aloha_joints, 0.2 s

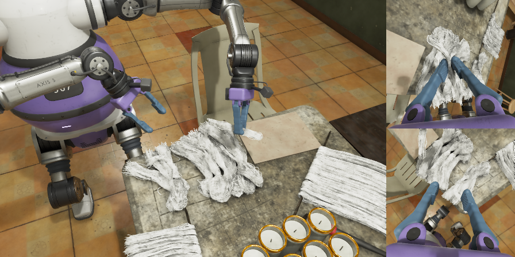R joints 88 -7 -88 90 68 -65 70, 409 220 929, 25 49 -84, 55 -78 -30, 50. L joints -7 83 0 109 -95 50 -125, 487 454 866, 54 -24 -80, 45 -72 52, 5. Torso joints 165. Camera 976 111 1500, -63 25 -73, 37 93 0
[-0.114, 1.452, -0.004, 1.898, -1.653, 0.864, -2.185, 0.05, 1.528, -0.115, -1.529, 1.576, 1.190, -1.138, 1.222, 0.50, 0.165]

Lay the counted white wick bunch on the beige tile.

[-0.228, 1.482, 0.128, 1.828, -1.675, 0.976, -2.237, 0.00, 1.531, -0.111, -1.527, 1.582, 1.197, -1.143, 1.223, 0.50, 0.165]
